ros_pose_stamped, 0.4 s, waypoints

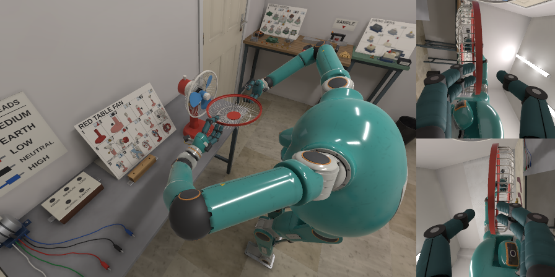R 410 -171 282, 9 98 19, -11 20 -97, 35, tips 0 -26 146, 12 25 146, -12 26 147. L 421 102 283, -3 -98 19, 13 19 97, 34, tips 0 27 146, 12 -25 146, -12 -24 146. Base. Camera 146 624 796, 36 -60 -71, -84 -54 2
right_pose: {position: {x: 0.4098, y: -0.1710, z: 0.2821}, orientation: {x: -0.631, y: 0.071, z: 0.014, w: 0.772}}
right_gripper: {position: 0.0349}
right_thumb: {thumb_x: 0.0000, thumb_y: -0.0263, thumb_z: 0.1456}
right_index: {index_x: 0.0115, index_y: 0.0254, index_z: 0.1459}
right_middle: {middle_x: -0.0115, middle_y: 0.0259, middle_z: 0.1466}
left_pose: {position: {x: 0.4212, y: 0.1018, z: 0.2834}, orientation: {x: 0.635, y: 0.031, z: -0.059, w: 0.770}}
left_gripper: {position: 0.0341}
left_thumb: {thumb_x: 0.0000, thumb_y: 0.0268, thumb_z: 0.1457}
left_index: {index_x: 0.0115, index_y: -0.0250, index_z: 0.1465}
left_middle: {middle_x: -0.0115, middle_y: -0.0237, middle_z: 0.1459}
base: {forward: 0.0000, left: 0.0000, turn_left: 0.000}

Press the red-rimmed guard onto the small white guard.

right_pose: {position: {x: 0.4250, y: -0.1664, z: 0.2811}, orientation: {x: -0.618, y: 0.144, z: 0.079, w: 0.769}}
right_gripper: {position: 0.0400}
right_thumb: {thumb_x: 0.0000, thumb_y: -0.0264, thumb_z: 0.1456}
right_index: {index_x: 0.0115, index_y: 0.0371, index_z: 0.1499}
right_middle: {middle_x: -0.0115, middle_y: 0.0267, middle_z: 0.1473}
left_pose: {position: {x: 0.4385, y: 0.0950, z: 0.2838}, orientation: {x: 0.627, y: 0.106, z: -0.121, w: 0.762}}
left_gripper: {position: 0.0399}
left_thumb: {thumb_x: 0.0000, thumb_y: 0.0271, thumb_z: 0.1455}
left_index: {index_x: 0.0115, index_y: -0.0252, index_z: 0.1472}
left_middle: {middle_x: -0.0115, middle_y: -0.0368, middle_z: 0.1489}
base: {forward: 0.0005, left: 0.0000, turn_left: 0.000}
